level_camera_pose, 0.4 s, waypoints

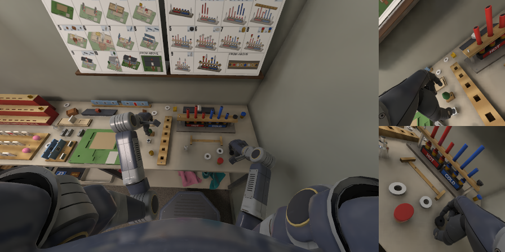R 244 685 276, 0 100 0, -22 0 98, 21, tips 15 21 124, 15 70 125, 7 44 74, -10 40 66, -22 39 59. L -210 566 368, 0 100 0, -2 0 -100, 39, tips 15 -9 124, 15 -84 126, 6 -43 75, -10 -40 66, -22 -40 59. Base. Camera 700, 0 83 56, 100 0 0
R561671319500600500478500598021t500500500i500500500m500500500r500500500l500500500 L448642342500600500498500400039t500500500i500500500m500500500r500500500l500500500 B500500500

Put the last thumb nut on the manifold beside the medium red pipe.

R561671319500600500478500598013t500505501i500492500 L448642342500600500498500400040m500500499
